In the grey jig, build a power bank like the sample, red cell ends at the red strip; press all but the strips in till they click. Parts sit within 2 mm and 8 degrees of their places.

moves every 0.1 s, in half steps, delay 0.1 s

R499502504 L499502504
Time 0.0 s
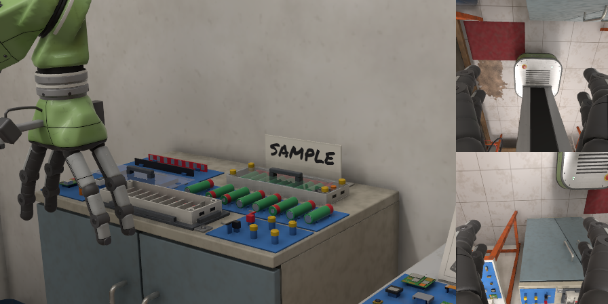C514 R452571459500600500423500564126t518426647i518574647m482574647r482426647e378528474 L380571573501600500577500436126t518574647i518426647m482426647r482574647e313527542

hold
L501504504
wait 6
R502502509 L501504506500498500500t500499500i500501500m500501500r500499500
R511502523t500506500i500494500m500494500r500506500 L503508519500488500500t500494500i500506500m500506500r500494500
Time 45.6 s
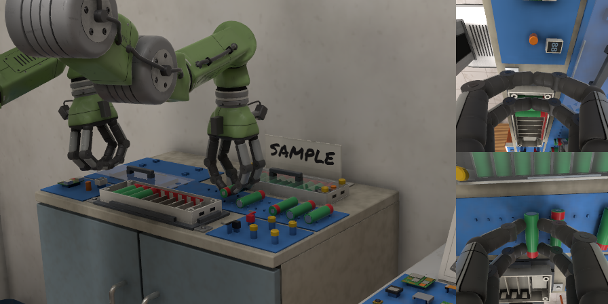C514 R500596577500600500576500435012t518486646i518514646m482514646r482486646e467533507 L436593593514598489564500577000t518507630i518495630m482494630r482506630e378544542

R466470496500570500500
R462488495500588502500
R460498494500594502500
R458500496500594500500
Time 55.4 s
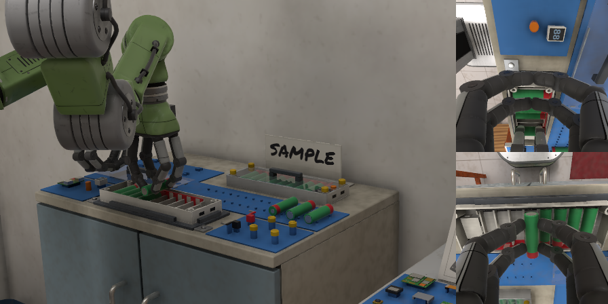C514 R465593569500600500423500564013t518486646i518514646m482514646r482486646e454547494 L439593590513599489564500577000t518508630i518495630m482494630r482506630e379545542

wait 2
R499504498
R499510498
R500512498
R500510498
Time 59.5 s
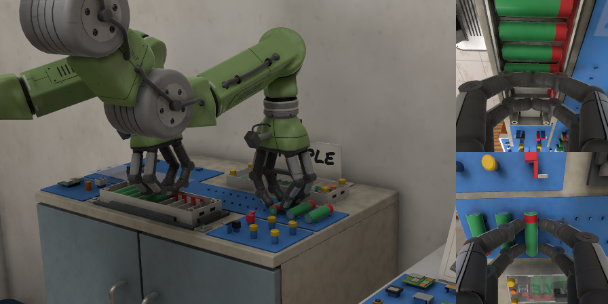C514 R521600559500600500423500563017t518483646i518516646m482516646r482484646e472544500 L469599566513599489564500577000t518507629i518494629m482494630r482506630e390546544

Rt500502499i500496499m500497499r500503499 L497514497t500494497
R498500500t500506498i500491497m500492497r500508497 Lm500510494r500490494
Rt500500501i500500501m500500501r500500501
R500500500t500501500i500497499m500498500r500503499
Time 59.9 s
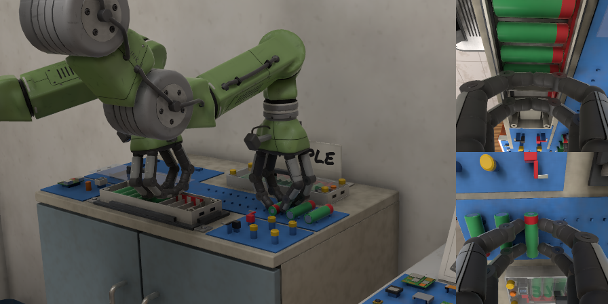C514 R521600559500600500423500563014t518485646i518514646m482514645r482485646e472544500 L469600566513599490564500577000t518506628i518495628m482494630r482506630e389547544

Rt500505498i500493497m500494498r500508497 Lt500494498m500511494
Rt500507497i500490496m500490496r500511496 L497510497
Rt500509496i500487494m500487494r500513494 L497496497r500489494
Ri500486495m500487495r500513495 L492480500
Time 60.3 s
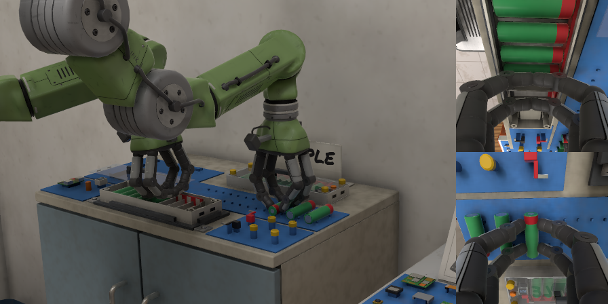C514 R521601559500600500423500563012t518486646i518513646m482514645r482486645e472544500 L469600566513599490564500577000t518506629i518495629m482494630r482506630e390547544

L475468519
Ri500487495 L454466538i500510495
L433480554
Rt500509497 L423492563
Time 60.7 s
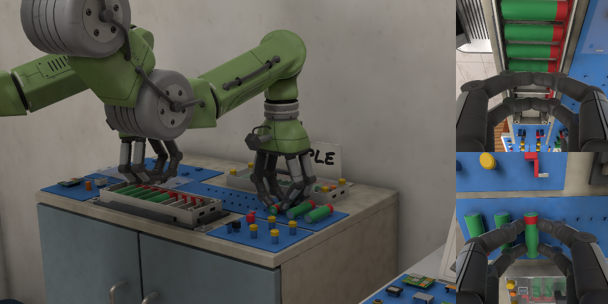C514 R521601559500600500423500563011t518486645i518513645m482513645r482486645e472544500 L462594571514598489564500577000t518506630i518495630m482494630r482506630e387546543

L425496562
R499496498 L435498556
R499478498 L451498540t500495498i500507496m500508496r500492496
R496458499500496498500 L467498525t500499500i500501499m500503499r500497499
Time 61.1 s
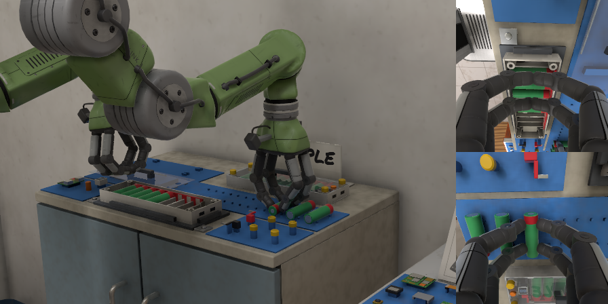C514 R521600559500600500423500563011t518486646i518513646m482513645r482486645e472544500 L447593584514598488564500577000t518506630i518496630m482494630r482506630e380545542

R485450501500476498500 L483500512t500500499
R470452503500454500500 Lm500502498r500498498
R458470504500430500500
R449488506500412502500
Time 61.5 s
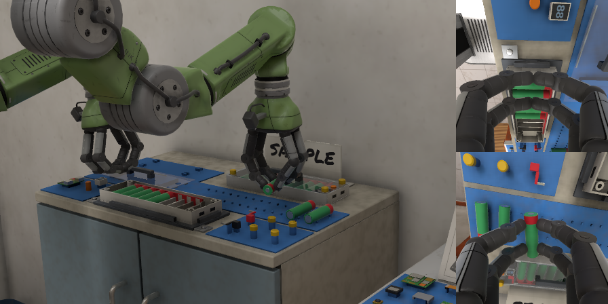C514 R517590559501600501409500542011t518486646i518513646m482513645r482486645e470542499 L444593586513598489564500577000t518508630i518495630m482494631r482506631e379545542

R447498508498406501500
R445500505500406500500
R445500505500404500500
R445498505500404500500
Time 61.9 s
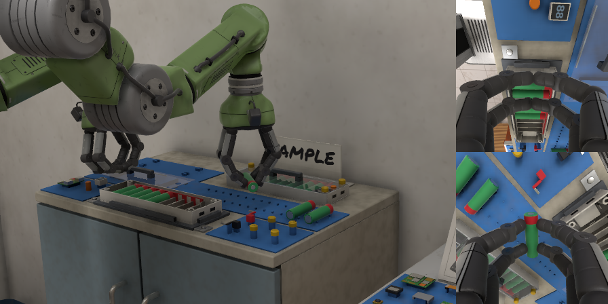C514 R505590561500600500404500473011t518486646i518513646m482513645r482486645e465542497 L444593587513599489564500577000t518508630i518495630m482494630r482506630e379545542

R445498505500404500500
R443500505500404502500
R443500507500406502500 Lm500502499r500498499
R445500507500406500500
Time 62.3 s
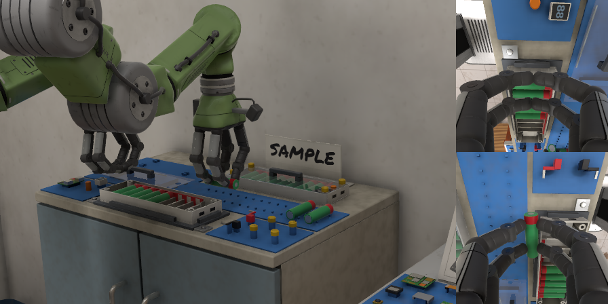C514 R493589562500600500447500415011t518486646i518513646m482513645r482486645e461541494 L444593586513599489564500577000t518508630i518495630m482494630r482506630e379545542

R445498505500404500500
R445498505501404502500
R445500505501406502500
R445500505500406500500
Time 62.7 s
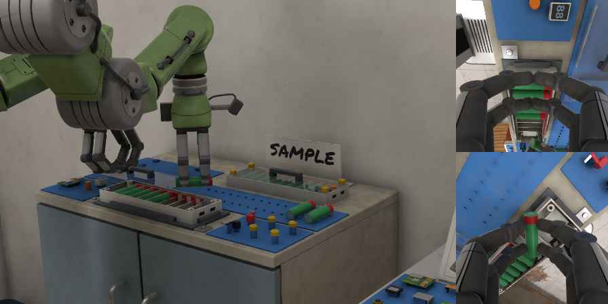C514 R481589564500600500517500401011t518486646i518513646m482513645r482486645e457539492 L444593587513599489564500577000t518508630i518495630m482494630r482506630e379545542

R452500505500410500500
R458504504500420502500
R468512503500446502500
R482520500502472500500
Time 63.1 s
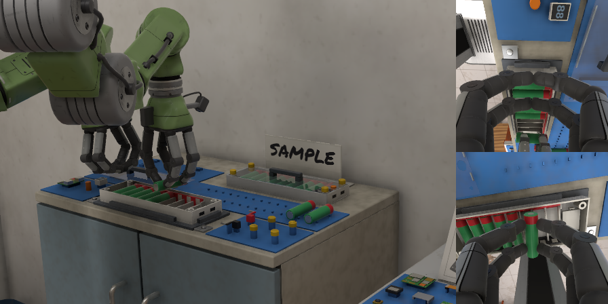C514 R471590565500600499572500431011t518486646i518513646m482513645r482486645e455537491 L444593587513599489564500577000t518508630i518495630m482494630r482506630e379545542

R492514498502490500500
hold
hold
R500504500500502500500
R501510502500504500500
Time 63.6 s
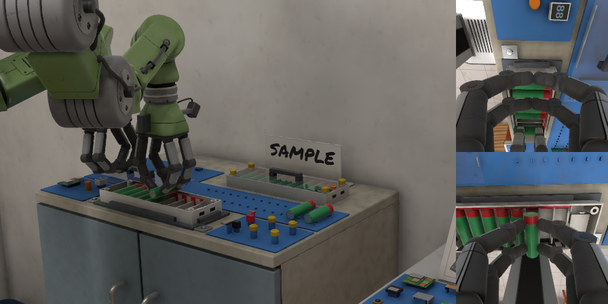C514 R469593565500600500577500437011t518486646i518513646m482513645r482486645e454538490 L444593587513599489564500577000t518508630i518495630m482494630r482506630e379545542

R502512500
R500512498
R499510498
R498506500 Lr500499499
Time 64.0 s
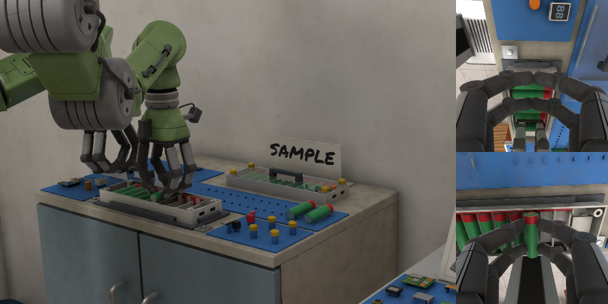C514 R469596565500600500576500435011t518486646i518513646m482513645r482486645e455539490 L444593587513599489564500577000t518508630i518495630m482494630r482506630e379545542

hold
Lm500501499
hold
Lr500498499
Rt500507497i500490496m500490496r500509496 Lm500502499
Rt500502499i500497499m500497499r500503499 Lt500498499
R500498498t500499500i500501500m500501500r500499500
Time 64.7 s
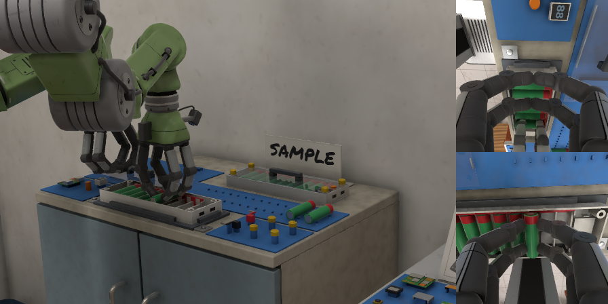C514 R469597566500600500576500435011t518486646i518513646m482513645r482486645e455539490 L444593587513599489564500577000t518508630i518495630m482493630r482507630e379545542

R500496498i500499500m500500499r500501500
R499490498i500499500m500499500r500501500
R499476498t500501500
R507466498t500500501i500501500m500501501r500499500 L501498496
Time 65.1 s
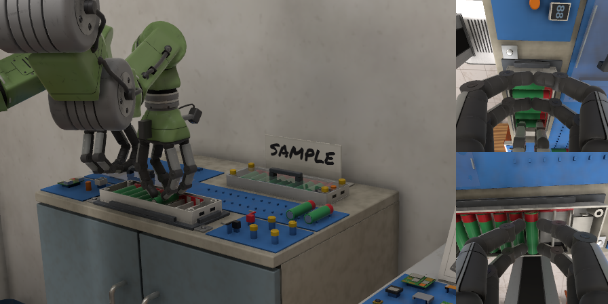C514 R469595565500600500576500435012t518485646i518513646m482514645r482486645e455539490 L444593587513599489564500577000t518507630i518495630m482494630r482507630e379545542

R540470489i500502501r500498501 L511498488r500497499
R575480481t500499501m500502501 L527500476
R598492477t500499500i500502501 L545500460
R609498475500498500500 L562500447
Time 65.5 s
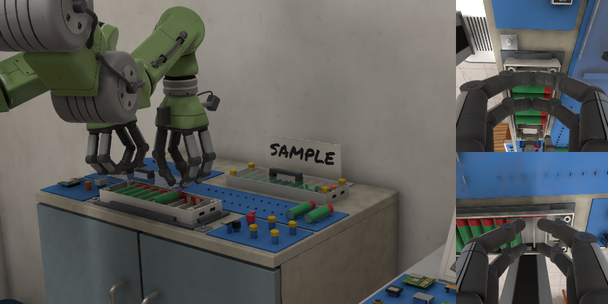C514 R481589563499600500576501435014t518485647i518515647m482515646r482485646e456537490 L448594583513599489564500577000t518507630i518495630m482493630r482506630e380545542

R613498474i500501500r500499500 L575500438
R613498474m500501500 L578500433
R611498474 L573498436
R610500473 L564500441
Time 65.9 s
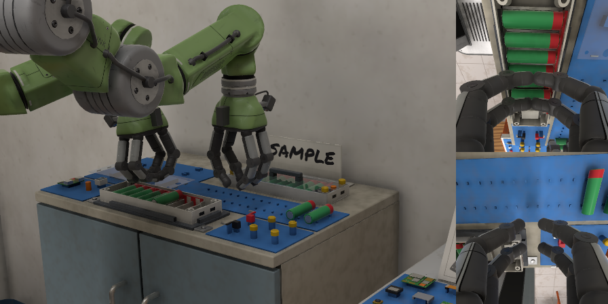C514 R506590558498600500577501436016t518484647i518516647m482516646r482484646e463535493 L464594570512599489564500577000t518507630i518495630m482493630r482506630e387546544

R601504475 L543506457
R587510480 L525510475
R555522487 L511506490
R522528495
